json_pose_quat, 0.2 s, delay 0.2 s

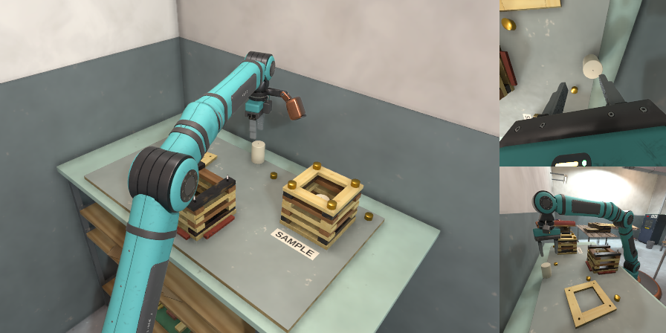R 857 367 151, 0 -1 -100, 90 43 -1, 59. Base. Camera 43 -439 789, 58 59 -57, 73 -69 2
{"arm": {"position": [0.857, 0.367, 0.151], "rotation": [0.001, -0.533, -0.846, 0.004], "gripper": 0.059}, "base": [0.000, 0.000, 0.000]}

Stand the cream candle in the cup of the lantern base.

{"arm": {"position": [0.878, 0.377, 0.130], "rotation": [-0.002, -0.567, -0.824, 0.001]}}
